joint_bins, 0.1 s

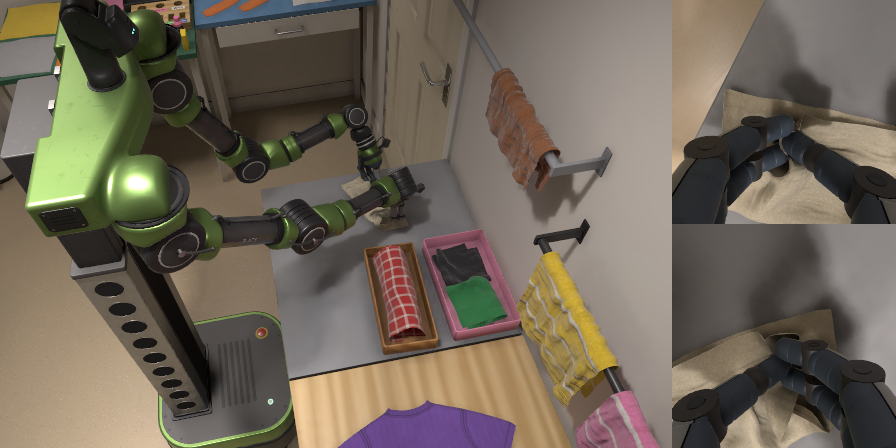R joints -28 45 36 38 -61 107, 645 148 21, 5 0 -100, -4 -100 0, 0, tips 0 -5 144, 12 3 146, -12 4 146. L joints 17 19 79 40 -88 100, 605 303 22, 5 0 -100, 44 -90 2, 0, tips 0 8 144, 12 -2 146, -12 -3 146. Torso joints 636. Base. Camera 298 -898 1397, 9 60 -79, 98 -19 -3

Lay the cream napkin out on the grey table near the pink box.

128 128 128 128 128 128 0 128 124 131 128 132 130 128 131 130 128 128 128 128 128 128 0 128 132 131 128 124 130 128 124 130 128 128 128 128
